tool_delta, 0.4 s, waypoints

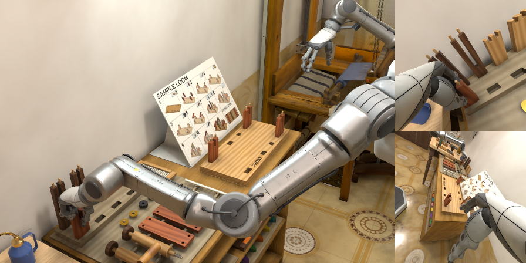R 469 675 1649, 0 100 0, -88 0 -47, 104, tips 9 -10 133, 26 112 135, 6 113 135, -10 43 72. L -356 843 954, -11 99 6, 85 12 -51, 14, tips 16 -36 135, 25 -66 135, 7 -66 136, -11 -43 72. Base. Camera 1678, -1 51 86, 100 2 0

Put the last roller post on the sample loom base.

R500499500500499501500t500500500i499500500m500500500r500500500 L500500495500500500486t501488496i500504499m499507497r500500498 B500500500
